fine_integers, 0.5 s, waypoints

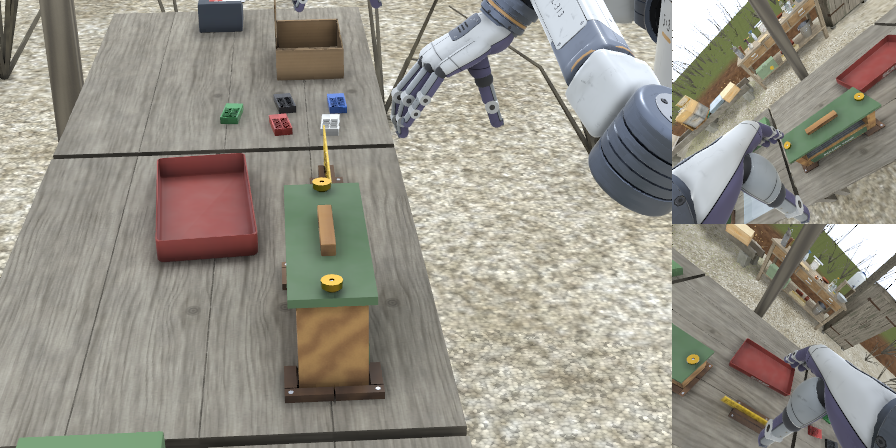R 570 -271 379, 0 0 -100, 100 0 0, 96, tips 15 -12 123, 21 106 124, 4 106 125, -13 107 122, -28 104 102. L 463 139 343, 0 0 -100, -100 0 0, 96, tips 15 12 123, 21 -106 124, 4 -106 125, -13 -107 122, -28 -104 102. Base. Camera 680 1403 850, -5 -89 -45, -100 7 -1
57036,-27124,37879,-22214,-22212,7,9600,1492,-1202,12307,2112,10563,12425,394,10632,12533,-1256,10667,12163,-2815,10435,10223,46256,13850,34253,22219,-22193,-5,9600,1501,1197,12309,2112,-10565,12424,398,-10618,12530,-1256,-10691,12154,-2816,-10435,10223,0,0,0

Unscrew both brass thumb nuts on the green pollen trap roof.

56997,-27119,37933,-22216,-22215,0,9600,1492,-1201,12307,2112,10562,12425,393,10631,12533,-1256,10666,12164,-2815,10434,10224,46218,13848,34299,22221,-22198,0,9600,1501,1197,12309,2112,-10565,12424,398,-10618,12530,-1256,-10691,12154,-2816,-10435,10223,106,5012,-1
